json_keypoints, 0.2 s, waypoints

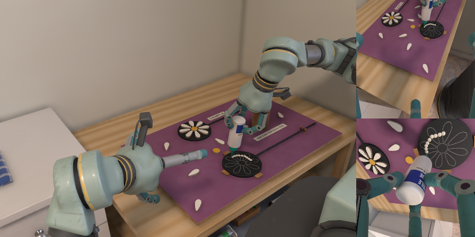R 463 -184 944, 38 3 -92, -54 82 -19, 33, tips 0 -27 146, 19 10 146, -22 12 146. L 417 126 1015, 29 -83 -48, -78 -49 39, 142, tips 0 82 147, 71 -41 147, -71 -41 147. Base. Camera 12 445 1430, 64 -57 -52, -68 -73 -3
{"right": {"points": [417.2, -187.1, 1054.8, 477.1, -205.5, 949.0, 448.5, -161.7, 938.7], "thumb": [0.0, -26.9, 146.3], "index": [19.1, 10.4, 145.7], "middle": [-22.4, 11.8, 145.8]}, "left": {"points": [382.4, 225.6, 1073.0, 353.6, 86.1, 1046.6, 479.6, 166.3, 983.7], "thumb": [0.0, 82.0, 146.6], "index": [71.1, -41.0, 146.5], "middle": [-71.1, -41.1, 146.5]}, "base": [0.0, 0.0, 0.000]}

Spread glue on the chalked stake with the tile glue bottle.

{"right": {"points": [418.3, -175.2, 1048.8, 474.3, -187.6, 941.6, 453.7, -155.9, 934.1], "thumb": [0.0, -18.6, 143.2], "index": [17.7, 9.0, 145.1], "middle": [-14.0, 2.1, 141.3]}, "left": {"points": [382.6, 227.0, 1072.8, 353.8, 87.5, 1046.6, 479.8, 167.6, 983.4]}}
